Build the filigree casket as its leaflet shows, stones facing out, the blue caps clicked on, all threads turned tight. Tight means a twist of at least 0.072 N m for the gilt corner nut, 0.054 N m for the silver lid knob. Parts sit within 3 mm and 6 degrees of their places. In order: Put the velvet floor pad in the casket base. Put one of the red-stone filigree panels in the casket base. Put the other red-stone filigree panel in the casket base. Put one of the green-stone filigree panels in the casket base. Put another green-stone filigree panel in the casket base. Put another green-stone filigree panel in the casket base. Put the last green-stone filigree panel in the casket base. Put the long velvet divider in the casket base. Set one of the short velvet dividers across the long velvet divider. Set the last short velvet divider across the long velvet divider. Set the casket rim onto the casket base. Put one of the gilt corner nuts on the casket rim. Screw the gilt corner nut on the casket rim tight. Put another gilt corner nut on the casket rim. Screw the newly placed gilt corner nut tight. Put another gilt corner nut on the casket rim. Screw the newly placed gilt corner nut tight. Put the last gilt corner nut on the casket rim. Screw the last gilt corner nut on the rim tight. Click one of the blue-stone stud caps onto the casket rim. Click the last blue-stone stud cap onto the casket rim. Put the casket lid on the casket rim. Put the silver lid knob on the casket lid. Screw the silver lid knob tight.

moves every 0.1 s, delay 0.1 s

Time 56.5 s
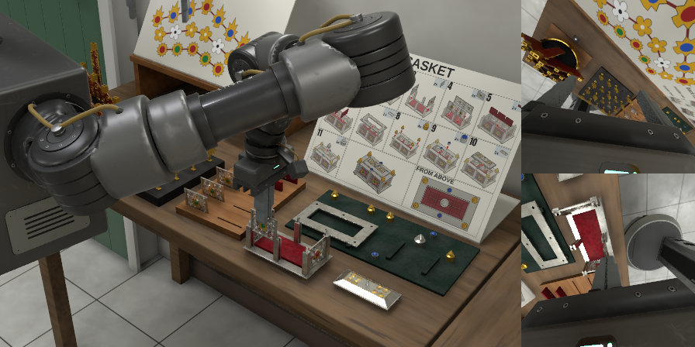C532 R500677495499600500438500421001e532583449 L442629618500600500598500480110e381545599

R500506500
R500505500
R500504500
R500505500
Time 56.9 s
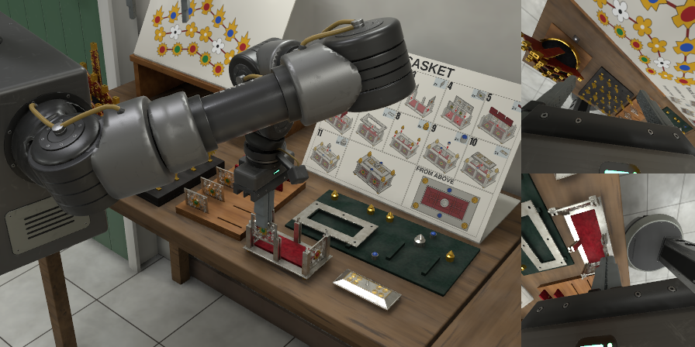C532 R500679495499600500438500421001e532585450 L442629618500600500598500480110e381545599

R500505500
R500505500
R500505500
R500505500
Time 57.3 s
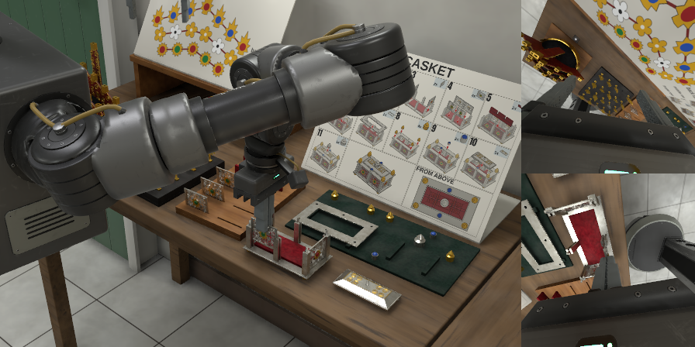C532 R500682495499600500438500421001e533587450 L442629618500600500598500480110e381545599

R500505500
R500505500
R500506500
R500506500
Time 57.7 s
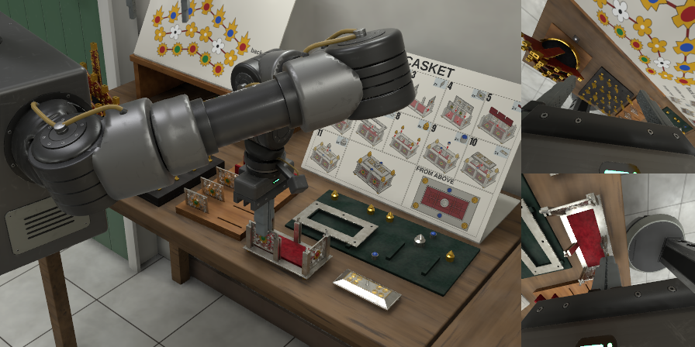C532 R500684495499600500438500421001e533588451 L442629618500600500598500480110e381545599

R500505500
R500504500
R500503500500500500515
hold
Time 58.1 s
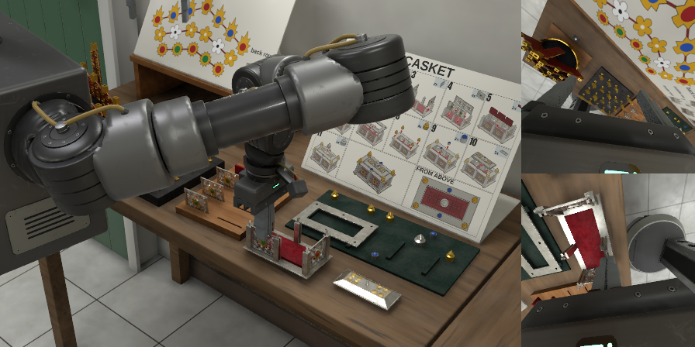C532 R500686495499600500438500421013e533590451 L442629618500600500598500480110e381545599

hold
hold
hold
hold
